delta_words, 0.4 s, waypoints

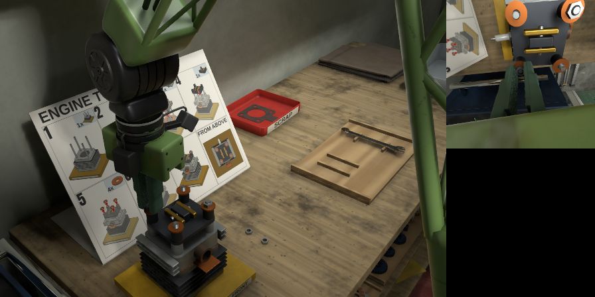R -116 443 521, 0 100 0, 84 0 -54, 12. Base. Camera 614, -1 54 84, 100 1 0

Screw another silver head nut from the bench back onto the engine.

R right 0 cw 38 close 12 B500500500
